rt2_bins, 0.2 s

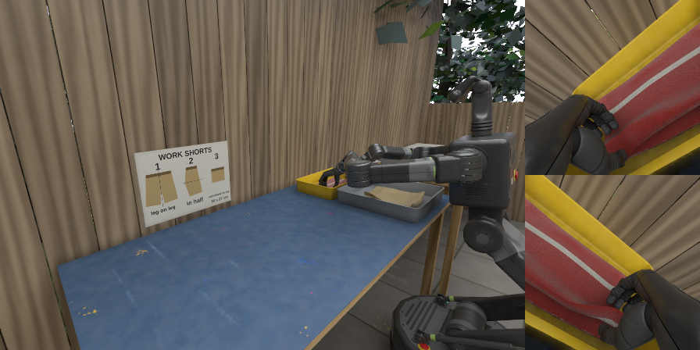R 630 -127 43, 13 0 -99, 99 -2 13, 31, tips 15 24 124, 21 70 125, 4 70 125, -13 70 122, -28 72 109. L 634 109 40, 14 0 -99, -99 2 -14, 31, tips 15 -23 124, 21 -70 125, 4 -69 125, -13 -70 121, -28 -71 109. Base. Camera -107 1299 491, 71 -66 -26, -69 -73 -3

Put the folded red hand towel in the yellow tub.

0 128 128 132 128 130 128 175 128 128 128 128 128 128 128 128 128 128 128 128 128 128 128 128 128 132 128 130 128 174 128 128 128 128 128 128 128 128 128 128 128 128 128 128 128 128 128 128
